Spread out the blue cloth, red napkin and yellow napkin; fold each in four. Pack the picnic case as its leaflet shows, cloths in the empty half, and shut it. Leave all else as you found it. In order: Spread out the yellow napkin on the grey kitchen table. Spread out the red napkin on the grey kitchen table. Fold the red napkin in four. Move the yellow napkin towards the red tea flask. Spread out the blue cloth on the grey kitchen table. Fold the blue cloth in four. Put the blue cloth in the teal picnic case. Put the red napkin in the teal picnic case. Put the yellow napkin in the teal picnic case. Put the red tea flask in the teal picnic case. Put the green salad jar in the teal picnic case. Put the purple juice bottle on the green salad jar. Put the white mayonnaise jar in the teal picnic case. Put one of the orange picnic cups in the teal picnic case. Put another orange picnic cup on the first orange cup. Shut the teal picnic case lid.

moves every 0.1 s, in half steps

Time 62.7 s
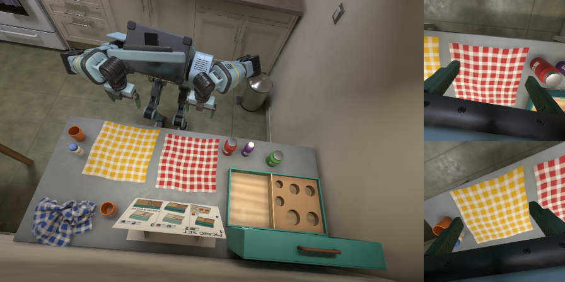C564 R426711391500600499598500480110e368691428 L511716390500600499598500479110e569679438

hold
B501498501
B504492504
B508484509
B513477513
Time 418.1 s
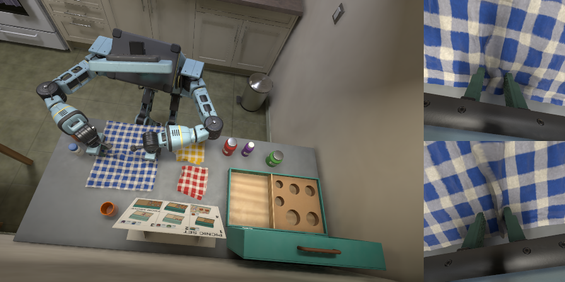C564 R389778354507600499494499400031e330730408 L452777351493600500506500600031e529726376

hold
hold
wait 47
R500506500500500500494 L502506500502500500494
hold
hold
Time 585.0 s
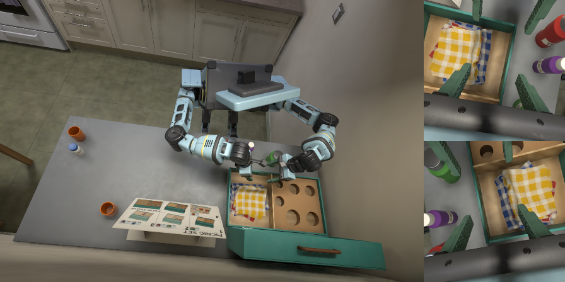C564 R577732324548587494493497400075e488719354 L598731322452588500507504600075e670705381

R484500499500500502500 L491500506502500498500
R467498500 L482500514501500496500
R453498501501500504497 L475500519501500494504
R439498501503500506497 L466500527500500492500
R429496501503500506500 L461498532502500489500
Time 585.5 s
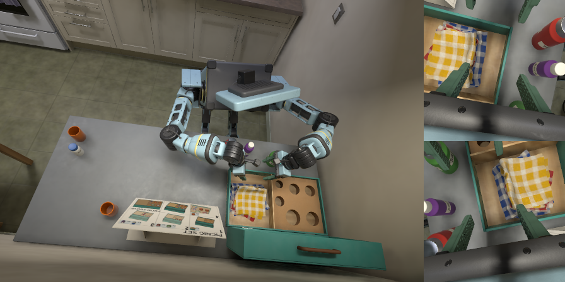C564 R568731324546589495493497400072e481719355 L592731327456590500507503600079e668703380

R423496500503500506500 L457498533502500487500
R421498501501500506500 L457498533502500487504
R421498503501500508500 L458500534502502489500e475494488
R421496503503500507500 L460500534500500490500e477504484
R421496503503500507500 L462502536500500490500
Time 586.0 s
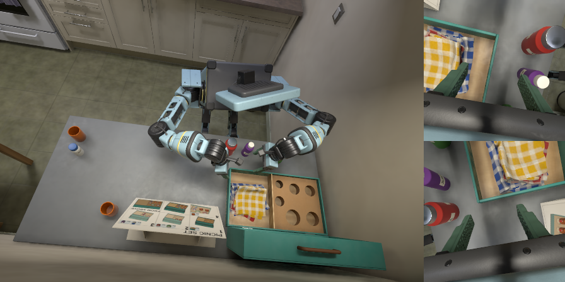C564 R547730324541591496493499400072e467720359 L581731336466594501507501600083e661700378

R421498503503500506500 L462502538502500489503
R422502507501500506500 L465506541502500487500e474492491
R422504507501500508500 L469508540499500486500e473500487
R423506511501500508500e452498527 L471510542499500486500
R423506511501500508500e447490534 L472512544499500486503
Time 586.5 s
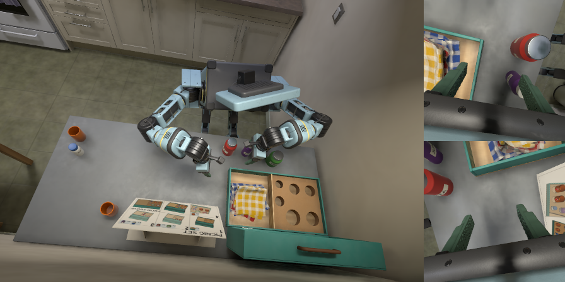C564 R526731326535594498493500400072e454721366 L572732346477597501507500600086e654698375

R423506513501500506500 L472512546499500486500e472494491
R423510515501500506500 L472512546499500486500e469506486
R423510513500500508500e451496540 L472512544500502488500
R423508513501500508500e453492541 L474512544500502488500
R423506515501500506500e458498538 L474508546499500486500
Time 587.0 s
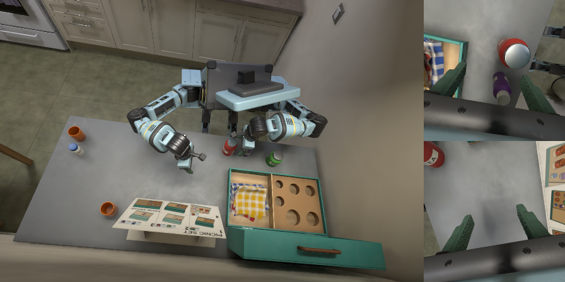C564 R505733329529596498493500400072e440720376 L565736358489599500507500600089e646695373

R425510514501500506500e462508534 L474510544499500486503
R435508510501500506500e472504534 L476510537500500488500
R449506508501500506500 L481508530500500492500e468502492
R465502507 L488506521501500494500e479514488
R478502504 L492504512e484514489
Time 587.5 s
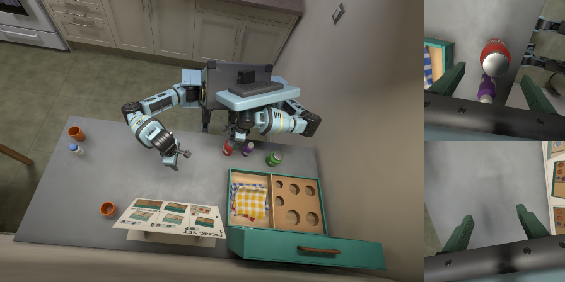C564 R489735332525597499493500400072e433721384 L560738368499600500507500600092e636694372

R490502502500500502500 L497502505500500498500e495508495
L498500502
hold
hold
L502512500
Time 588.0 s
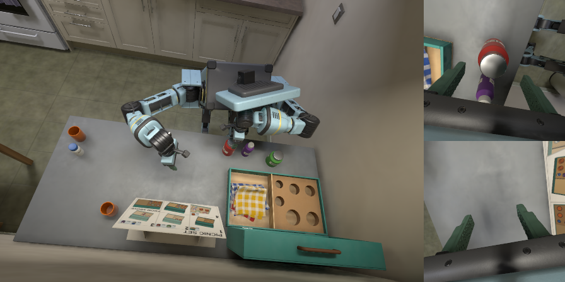C564 R488735333524597499493500400072e433721384 L559738368500600500507500600092e635695371

L504526499
L504540499
L504548497
L502552500
L500552500
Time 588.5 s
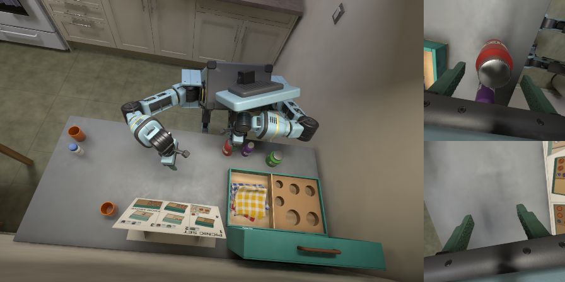C564 R488735333524597499493500400072e433721384 L560749368500600500507500600092e637700369

L500552500
L500550500500500500497
L502542500
L500530502
L500516500
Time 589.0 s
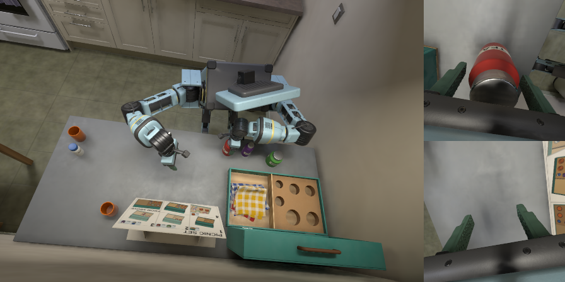C564 R488735333524597499493500400072e433721384 L560760368500600500507500600089e637706366

L500506500
hold
hold
L500498500500500500493
hold
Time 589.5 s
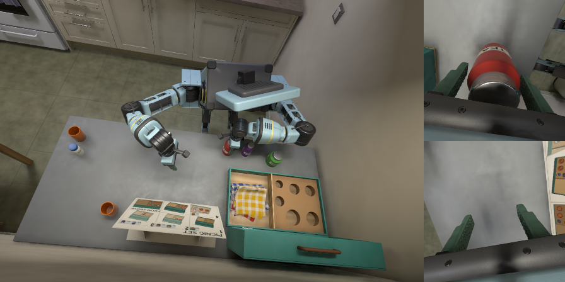C564 R488735333524597499493500400072e433721384 L560761368500600500507500600082e637706366

L500500500500500500493
hold
L500500500500500500493
hold
L500500500500500500493
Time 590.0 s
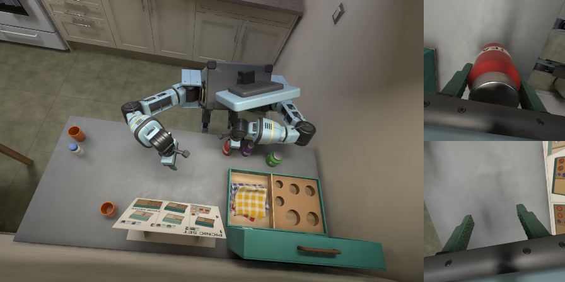C564 R488735333524597499493500400072e433721384 L560761368500600500507500600067e637706366

hold
L500500500500500500493
hold
hold
L500500500500500500504
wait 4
L500496498
L500488498
L499476496e501484506
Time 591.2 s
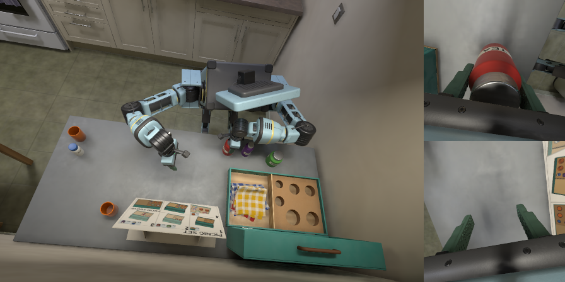C564 R488735332524597499493500400072e433721384 L560760368500600500507500600067e637706366

L499466492e500478508
L503456481
L507452470
L511450461
L513454459
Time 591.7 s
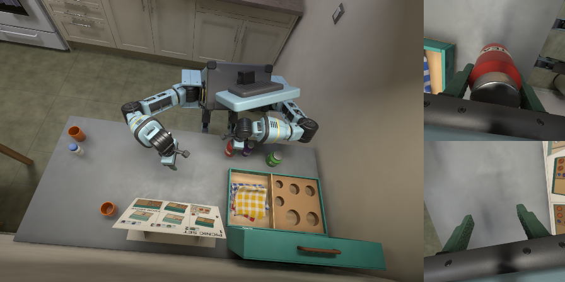C564 R488735333524597499493500400072e433721384 L561748361500600500507500600067e638701368

L516456456
L520458454
L524464455
L531472458
L539480460500502500500
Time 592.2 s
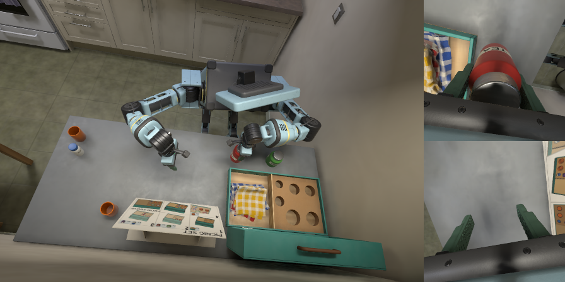C564 R488735333524597499493500400072e433721384 L568739349500600500507500600067e640700369

L546486461
L552492464500502500500
L554496465e536504509
L557498467e537502511
L557496467500502500500
